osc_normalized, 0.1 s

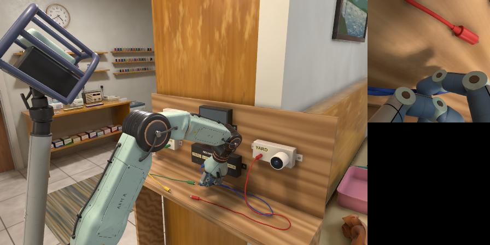R 520 32 874, 2 38 -92, -24 90 37, 15, tips 0 28 101, 3 -8 124, -10 -1 129. Base. Camera -190 -503 1393, 70 66 -27, 68 -74 -3

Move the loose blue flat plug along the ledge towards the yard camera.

[-0.043, -0.069, 0.070, 0.013, 0.012, -0.114, 0.80, 0.000, 0.000, 0.000, 0.000, 0.000, 0.000, 0.000, 0.000, 0.000, 0.000, 0.000, 0.000]
